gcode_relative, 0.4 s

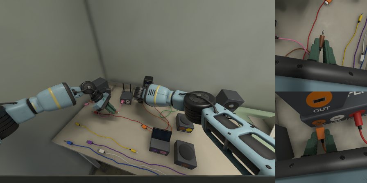R 650 -47 47, 55 -16 -82, -28 -96 1, 19. L 482 153 116, -10 -57 -82, -99 17 1, 10. Base. Head 0 40. Camera 116 0 589, 76 0 -64, 0 -100 0

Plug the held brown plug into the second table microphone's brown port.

T1 G91 G1 X12.9 Y-6.7 Z0.9 A0.0 B-0.5 C0.0 S0.4
T2 G91 G1 X0.0 Y0.0 Z0.0 A0.0 B0.0 C0.0 S0.0
